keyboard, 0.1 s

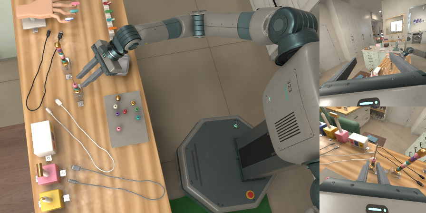R -190 1178 488, -66 65 -37, -48 0 88, 27. L -23 832 -59, -70 7 71, 72 0 70, 128. Base. Camera 2115, 8 95 31, 100 -9 0

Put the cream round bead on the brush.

R> d8 f2 s2 q2
